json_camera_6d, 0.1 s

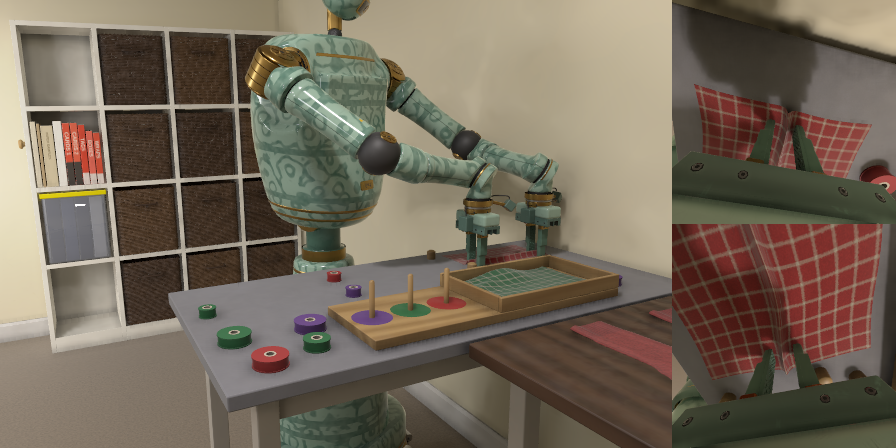R 346 89 1368, 2 98 19, 42 17 -89, 26. L 523 69 1451, 1 98 19, 43 17 -89, 26. Base. Camera 1155, -2 -98 -20
{"right": {"position": [0.346, 0.089, 1.368], "rotation": [0.909, -0.094, 0.406, 0.416, 0.167, -0.894], "gripper": 0.026}, "left": {"position": [0.523, 0.069, 1.451], "rotation": [0.904, -0.095, 0.417, 0.427, 0.169, -0.888], "gripper": 0.026}, "base": [0.000, 0.000, 0.000]}

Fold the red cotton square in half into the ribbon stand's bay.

{"right": {"position": [0.346, 0.092, 1.368], "rotation": [0.908, -0.096, 0.407, 0.418, 0.160, -0.894], "gripper": 0.023}, "left": {"position": [0.522, 0.072, 1.452], "rotation": [0.904, -0.094, 0.417, 0.427, 0.175, -0.887], "gripper": 0.023}, "base": [0.000, 0.000, 0.000]}
